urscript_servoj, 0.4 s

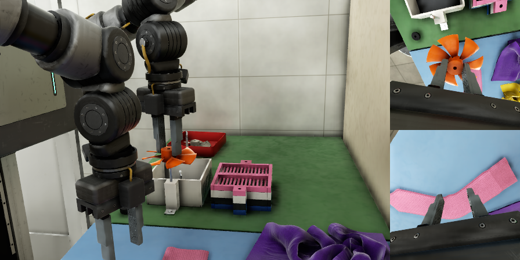R joints 110 19 -116 117 -64 8 -160, 454 -142 92, 0 0 -100, 24 97 0, 46. L joints 118 11 -105 118 -69 19 97, 423 72 179, 0 0 -100, 99 -17 0, 29. Torso joints 655. Base. Camera 801 -577 419, -42 87 -27, 90 43 -5
servoj([1.9147, 0.3301, -2.0256, 2.0468, -1.1249, 0.1404, -2.8010]) # right
rq_move(149) # right
servoj([2.0512, 0.1962, -1.8257, 2.0662, -1.2047, 0.3390, 1.7013]) # left
rq_move(189) # left
set_torso([0.655])
set_base([0.000, 0.000, 0.0000])

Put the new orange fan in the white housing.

servoj([1.9149, 0.3251, -2.0247, 2.0446, -1.1262, 0.1421, -2.7979]) # right
servoj([2.0510, 0.2015, -1.8263, 2.0698, -1.2043, 0.3376, 1.6992]) # left
rq_move(255) # left
set_base([0.000, 0.000, 0.0304])
